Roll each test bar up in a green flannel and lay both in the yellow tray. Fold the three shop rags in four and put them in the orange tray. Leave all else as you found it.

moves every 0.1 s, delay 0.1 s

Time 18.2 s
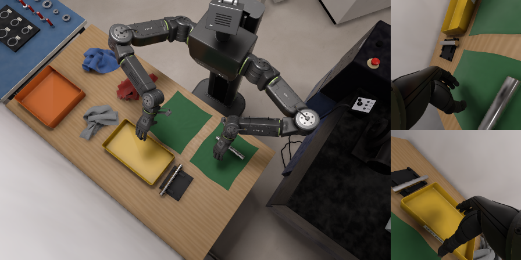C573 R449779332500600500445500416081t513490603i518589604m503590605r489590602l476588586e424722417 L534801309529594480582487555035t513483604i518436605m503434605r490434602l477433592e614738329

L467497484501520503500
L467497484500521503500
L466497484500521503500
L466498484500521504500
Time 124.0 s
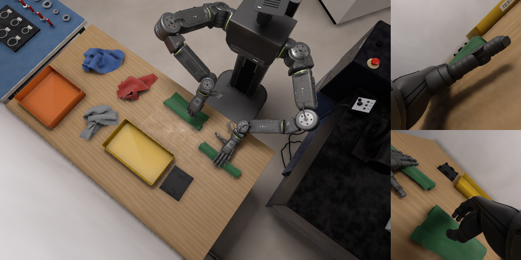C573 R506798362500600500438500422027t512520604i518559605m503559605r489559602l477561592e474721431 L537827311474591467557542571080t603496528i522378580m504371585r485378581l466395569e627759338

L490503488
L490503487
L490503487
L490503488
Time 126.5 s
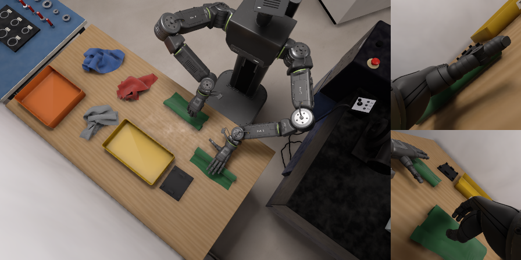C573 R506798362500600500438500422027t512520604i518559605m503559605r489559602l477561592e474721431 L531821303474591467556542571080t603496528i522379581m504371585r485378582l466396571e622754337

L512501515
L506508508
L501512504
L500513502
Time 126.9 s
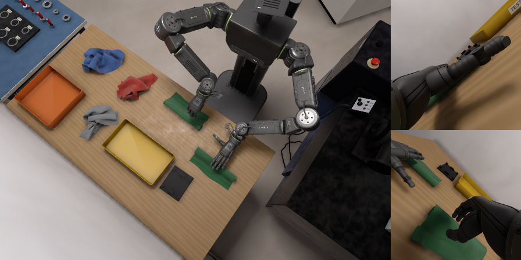C573 R506798362500600500438500422027t512520604i518559605m503559605r489559602l477561592e474721431 L535822308474591467556542571080t603496528i522379581m504371585r485378582l466396571e626754338

L500513501
L500512500
L497508496
L494505493
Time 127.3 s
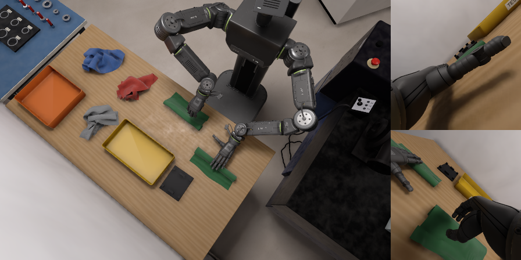C573 R506798362500600500438500422027t512520604i518559605m503559605r489559602l477561592e474721431 L535826308474591467557541571080t603496528i522379581m504371585r485378582l466396571e625757338

L491502490
L490502489
L490502488
L490501488
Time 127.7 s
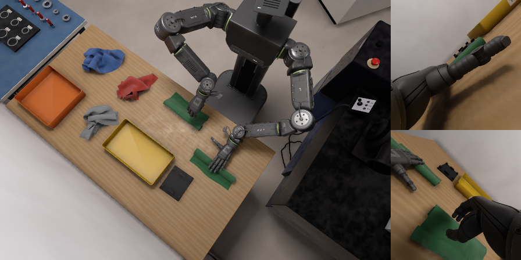C573 R506798362500600500438500422027t512520604i518559605m503559605r489559602l477561592e474721431 L532827304474591467557542571080t603496528i522378580m504371585r485378582l466395570e621758338

L490502488
L490502488
L490502488e487501501
L490503488e485501501
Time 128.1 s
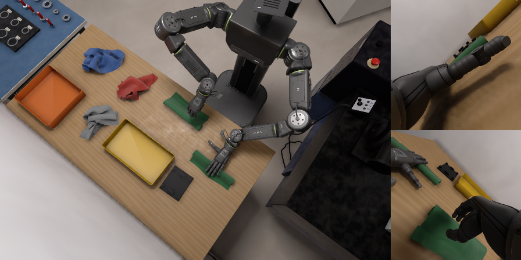C573 R506798363500600500438500422027t512520604i518559605m503559605r489559602l477561592e474721431 L529827300475591467557542571080t603496528i522378580m504371585r485378582l466395570e619759338

L490503487
L490503488
L490503488
L490503488
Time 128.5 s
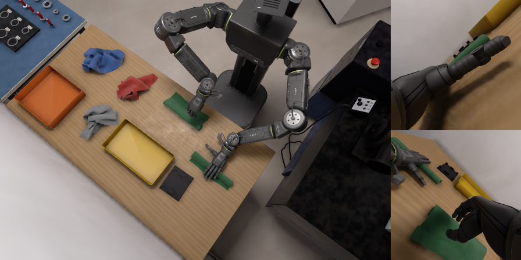C573 R506798362500600500438500422027t512520604i518559605m503559605r489559602l477561592e474721431 L525828296475591467557542571080t603496528i522378580m504371585r485378582l466395570e614759338

L491503488
L491502489
L494502493
hold
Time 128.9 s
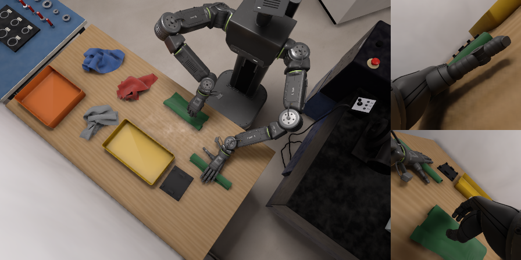C573 R506798362500600500438500422027t512520604i518559605m503559605r489559602l477561592e474721431 L522829291475591467557541571080t603496528i522378581m504371585r485378582l466396570e609761339

hold
hold
R490498508 L501492500
R480497514 L501484500e500488498
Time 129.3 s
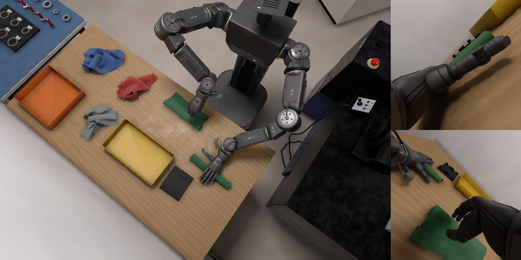C573 R506798363500600500438500422027t512520604i518559605m503559605r489559602l477561592e473721432 L521829290475591467557541571080t603496528i522379581m504371585r485378582l466396571e609761339

R473496519 L500477501
R471496521 L499475505
R469496522 L498480519
R468497522 L496487534
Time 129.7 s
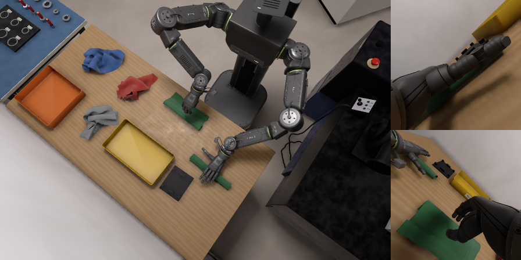C573 R497797369500600500438500422027t512520604i518559605m503559605r489559602l477561592e467721443 L521822291474591467557542571080t603496528i522379581m504371585r485378582l466396571e610755338

R467497523e482512539 L494492545e499494500
R467497524e482516541 L493494550e495495500
R467497524e485515541 L492495552e492496501
R467498523e487516540 L492495552e490498501
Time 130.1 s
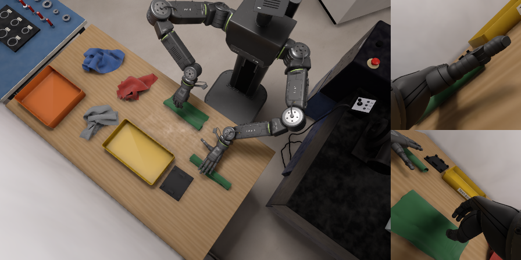C573 R485796376500600500438500422027t512520604i518559605m503559605r489559602l477561592e461725457 L519819306474591467556542571080t603496528i522379581m504371585r485378582l466396571e610753338

R467498523e489519540 L492495552e488499502
R467497523e492519540 L493495551e485500504
R467497523e494521540 L493495551e484501504
R467497523e496520538 L493495551e480502503
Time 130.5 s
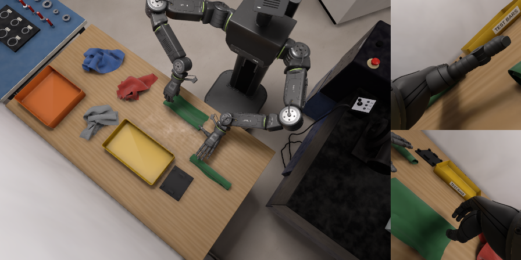C573 R473795384500600500438500422027t512520604i518559605m503559605r489559602l477561592e458732472 L516817324474591467556542571080t603496528i522379581m504371585r485378582l466396571e606753339

R467497523 L493495552e477503506
R468497522 L492495551e475503507
R472498519500498500500 L489498546e474505508
R477498515500497500500 L486501540e472508510
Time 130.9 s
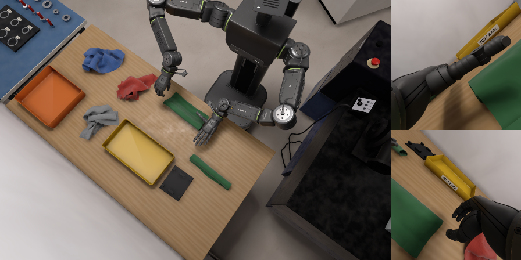C573 R463794391500600500438500422027t512520604i518559605m503559605r489559602l477561592e458736482 L513816339474591467556542571080t603496528i522379581m504371585r485378582l466396571e600753340

R481498512500496500500 L483503537e466499513
R482498511500495501500 L483504535e456482519
R483498511500495501500e503504510 L483503535e451469525
R483498511500495501500e503507514 L483503534e450467530
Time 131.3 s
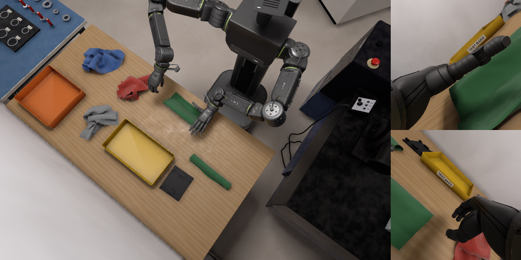C573 R455794395500600500441500419027t512520604i518559605m503559605r489559602l477561592e459739490 L507817353474591467557541571080t603496528i522379581m504371585r485378582l466396571e588753345

R483498511500495500500 L483503534e454472533
R483497511500495500500 L483503534e458478535
R483498511500495500500 L483503535e462484536
R483498511500495500500 L483503535e466491535
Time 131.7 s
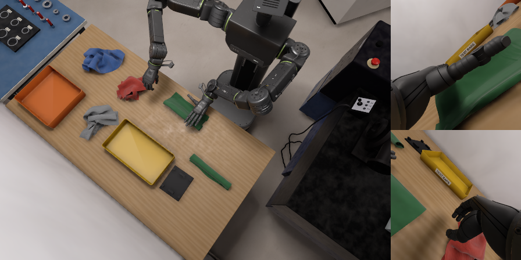C573 R447794400500600500447500415027t512520604i518559605m503559605r489559602l477561592e460742496 L500818366474591467557542571080t603496528i522379581m504371585r485378582l466396571e568742359

R483498511500495500500 L483503535e469493536
R484497511500496501500 L484503533e473496534
R489498508500497501500 L489506524e482504523
L495509513e491509511
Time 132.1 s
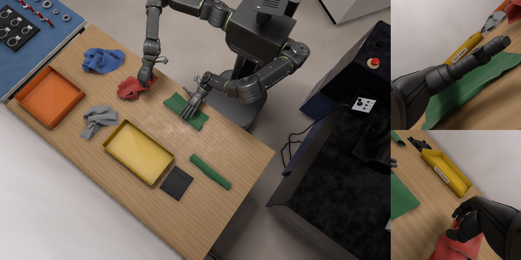C573 R441793403500600500452500412027t512520604i518559605m503559605r489559602l477561592e461744499 L494820378475591467557541571080t603496528i522379581m504371585r485378582l466396571e559740370

L500512503e495512505
L501513500e498513501
L502513500e499512500
L501512501
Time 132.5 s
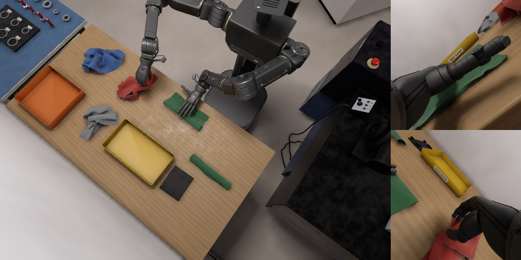C573 R440793404500600500453500412027t512520604i518559605m503559605r489559602l477561592e461744499 L493823380475591467557541571080t603496528i522379581m504371585r485378582l466396571e558743371

L501508501
hold
L502501500
hold
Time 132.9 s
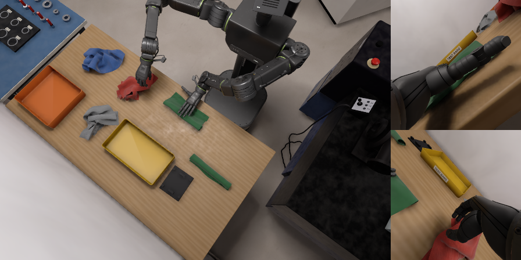C573 R440793404500600500453500412027t512520604i518559605m503559605r489559602l477561592e461744499 L493827380474591467557542571080t603496528i522378580m504371585r485377580l466396571e557746371

hold
hold
R502499500
R503499499
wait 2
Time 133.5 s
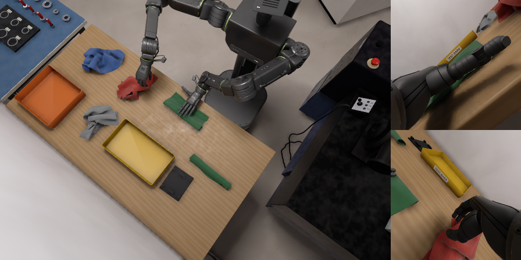C573 R440793404500600500453500412027t512520604i518559605m503559605r489559602l477561592e461744499 L493827380474591467557542571080t603496528i522378579m504371585r485377580l466396571e557746371

R502499500
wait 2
L498501496
L494502491e503507495
L492502488e505511492
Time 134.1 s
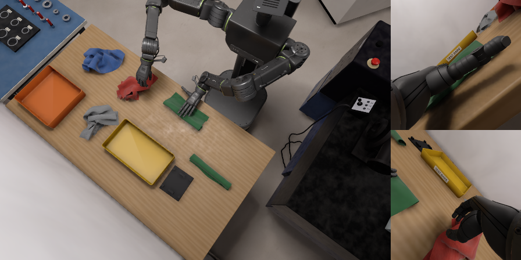C573 R441793404500600500453500412027t512520604i518559605m503559605r489559602l477561592e461744499 L492827379474591467557542571080t603496528i522377579m504371585r485377580l466396571e557747371

L491502487e505511491
Re499502499 L491502487e505511492
L491502487e505512493
Re500499499 L491502487e506511493
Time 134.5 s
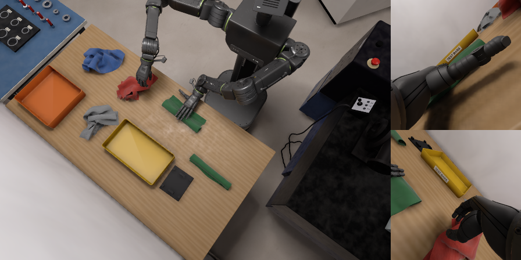C573 R441793404500600500453500412027t512520604i518559605m503559605r489559602l477561592e461744499 L489827375475591467557542571080t603496528i522377579m504371585r485377581l466395570e559749369

L491502487e504512495
L491502486e505511495
L491502487e505512495
L491502487e504513496
